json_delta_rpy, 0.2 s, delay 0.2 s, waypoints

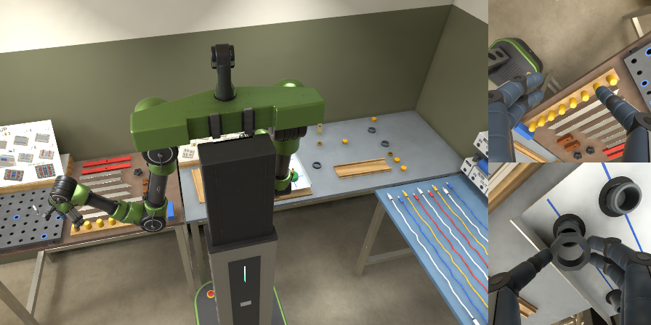R 509 -173 107, -1 -1 -100, -50 -87 1, 40, tips 0 -28 144, 12 29 146, -12 30 146. L 151 635 261, 0 0 -100, 67 74 0, 64, tips 0 41 145, 12 -40 146, -12 -40 146. Base. Camera -907 151 1423, 72 -15 -68, -23 -97 -2

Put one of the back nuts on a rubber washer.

{"right": {"position": {"x": 11.3, "y": -5.1, "z": -2.3}, "rotation": {"roll": -1.1, "pitch": 0.6, "yaw": 0.0}, "grip": 0.20, "thumb": {"thumb_x": 0.0, "thumb_y": 22.1, "thumb_z": -7.0}, "index": {"index_x": 0.0, "index_y": -19.9, "index_z": -5.2}, "middle": {"middle_x": 0.0, "middle_y": -20.0, "middle_z": -5.9}}, "left": {"position": {"x": -0.1, "y": 0.2, "z": -0.1}, "thumb": {"thumb_x": 0.0, "thumb_y": 0.3, "thumb_z": 0.0}, "index": {"index_x": 0.0, "index_y": 0.2, "index_z": 0.0}, "middle": {"middle_x": 0.0, "middle_y": 0.2, "middle_z": 0.0}}, "base": {"forward": 0.0, "left": 0.4, "turn_left": 0.0}}
